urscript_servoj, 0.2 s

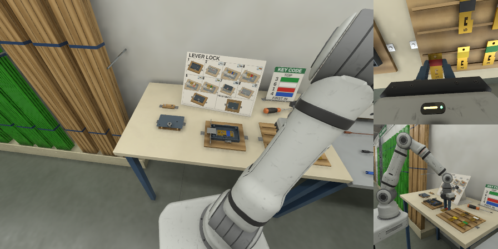R joints 52 19 119 -1 42 -33, 331 -353 942, 0 -1 -100, -32 -95 1, 33. Torso joints 477. Base. Camera 1 137 1506, 66 -11 -75, -16 -99 0
servoj([0.9136, 0.3277, 2.0730, -0.0092, 0.7302, -0.5836])
rq_move(178)
set_torso([0.477])
set_base([0.000, 0.000, 0.0000])

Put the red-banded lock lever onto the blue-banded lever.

servoj([0.8460, 0.2811, 2.0965, -0.0021, 0.7605, -0.3032])
rq_move(255)
set_base([0.000, 0.000, -0.0001])
